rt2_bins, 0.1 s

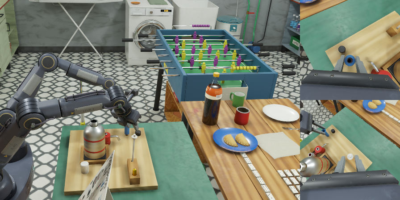R 643 -87 258, 34 41 -85, 77 -64 0, 30. L 647 205 104, 42 -33 -84, -61 -79 0, 34. Base. Camera 499 -1351 1041, 15 88 -46, 99 -14 5

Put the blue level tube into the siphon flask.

0 128 128 128 128 128 128 186 122 123 140 128 128 123 191 128 128 128
